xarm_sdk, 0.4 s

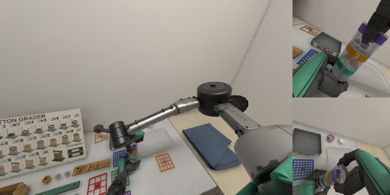R 413 -100 177, -1 0 -100, 76 -65 0, 40, tips 11 16 124, 25 70 125, 7 72 125, -10 43 56, -22 42 51. L 415 -115 45, 29 -87 -40, -95 -32 0, 25, tips 14 -24 123, 24 -61 124, 7 -66 124, -11 -44 56, -22 -42 51. Base. Camera 104 -35 617, 80 -35 -48, -39 -92 2
right.set_servo_cartesian([413.2, -99.8, 176.7, -179.8, 0.5, 49.8])
right.set_gripper_position(354)
right.move_thumb(11.3, 16.1, 124.1)
right.move_index(24.8, 70.3, 125.3)
right.move_middle(6.9, 71.8, 125.0)
right.move_ring(-9.7, 43.2, 55.6)
right.move_little(-22.0, 41.6, 51.1)
left.set_servo_cartesian([415.5, -114.9, 45.2, 179.8, -66.2, -71.2])
left.set_gripper_position(219)
left.move_thumb(14.3, -24.0, 123.1)
left.move_index(24.2, -61.5, 124.1)
left.move_middle(6.7, -66.0, 124.2)
left.move_ring(-10.6, -44.1, 56.1)
left.move_little(-22.1, -42.2, 51.0)
base.move(0.0, 0.0, 0.0)

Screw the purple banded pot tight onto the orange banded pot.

right.set_servo_cartesian([414.8, -100.4, 176.4, -180.3, 0.3, 48.8])
right.set_gripper_position(385)
right.move_thumb(11.0, 14.7, 124.1)
right.move_index(25.1, 72.5, 125.4)
right.move_middle(6.6, 74.1, 125.2)
right.move_ring(-9.8, 43.5, 55.4)
right.move_little(-21.4, 41.1, 51.4)
left.set_servo_cartesian([416.3, -114.8, 44.1, 178.9, -66.6, -69.5])
left.set_gripper_position(87)
left.move_thumb(15.3, -53.9, 113.1)
left.move_index(22.3, -53.5, 120.9)
left.move_middle(5.5, -49.2, 116.0)
left.move_ring(-10.2, -42.6, 55.6)
left.move_little(-21.4, -41.4, 51.8)
